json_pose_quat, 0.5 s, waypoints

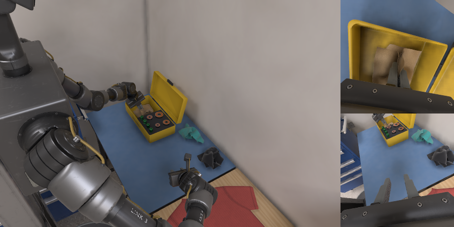R 475 -145 188, 20 74 -64, 96 -26 0, 33. L 605 486 37, 39 2 -92, 92 -1 39, 2. Base. Camera 88 -672 1072, 41 64 -65, 85 -52 3
{"right": {"position": [0.475, -0.145, 0.188], "rotation": [0.257, -0.720, -0.549, -0.336], "gripper": 0.033}, "left": {"position": [0.605, 0.486, 0.037], "rotation": [0.130, 0.696, 0.691, 0.148], "gripper": 0.002}, "base": [0.000, 0.000, 0.000]}

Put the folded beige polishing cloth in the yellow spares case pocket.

{"right": {"position": [0.475, -0.145, 0.187]}, "left": {"position": [0.599, 0.486, 0.034], "rotation": [0.129, 0.696, 0.692, 0.142], "gripper": 0.005}}
